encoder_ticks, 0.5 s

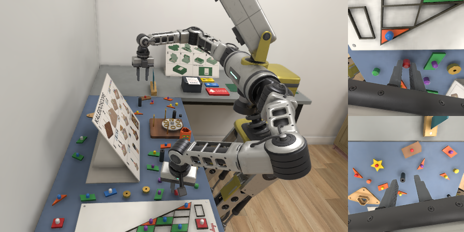R joints 109 67 -113 85 -82 85 -87, 460 -426 151, 0 0 -100, -97 -23 0, 36. L joints 96 72 -122 115 -86 59 -67, 347 282 25, -6 -23 -97, 97 -26 0, 16. Torso joints 375. Base. Camera 489 899 675, -15 -86 -49, -99 12 9
3286,2807,757,3017,1114,3012,1063,36,3145,2865,658,3357,1067,2722,1290,16,375,0,0,2048

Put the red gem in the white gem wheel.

3286,2807,757,3016,1114,3012,1062,36,3246,2853,754,3447,1146,2863,1409,12,375,0,0,2048
